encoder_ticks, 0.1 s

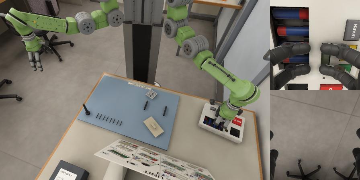R joints 52 -18 95 39 113 156 55, 336 -521 947, 0 0 -100, 99 11 0, 126, tips 18 -74 147, 18 74 147, -18 74 147, -18 -74 147. L joints 36 7 67 24 39 -120 -13, 481 496 830, -2 2 -100, -95 30 2, 13, tips 18 15 130, 18 -14 130, -18 -14 131, -18 15 131. Torso joints 675. Base. Camera 922 139 1579, -59 -12 -80, -19 98 0
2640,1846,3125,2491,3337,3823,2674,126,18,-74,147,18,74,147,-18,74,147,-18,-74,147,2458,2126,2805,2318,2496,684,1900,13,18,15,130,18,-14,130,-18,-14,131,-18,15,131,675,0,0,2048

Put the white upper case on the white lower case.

2640,1846,3125,2491,3337,3823,2674,126,18,-74,147,18,74,147,-18,74,147,-18,-74,147,2459,2126,2802,2318,2495,687,1898,15,18,17,130,18,-15,130,-18,-15,130,-18,16,130,675,0,0,2048
